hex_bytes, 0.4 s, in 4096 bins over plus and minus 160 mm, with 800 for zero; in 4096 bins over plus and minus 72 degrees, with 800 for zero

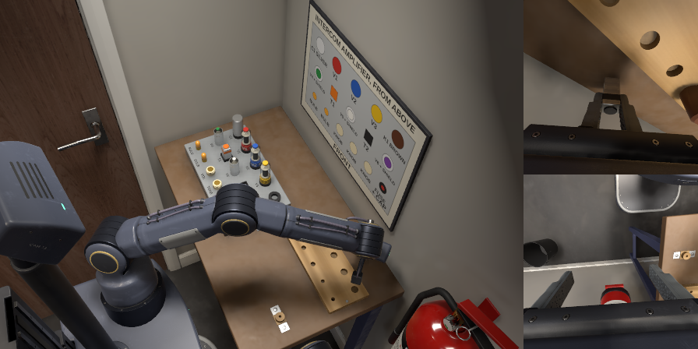R 88 1002 214, 0 100 1, -41 -1 91, 110. L 284 1183 640, 20 90 39, -89 0 45, 23. Camera 1224, 0 80 60, 100 0 0

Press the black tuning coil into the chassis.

8008008008008008000007038A560B83F7FA871FF6
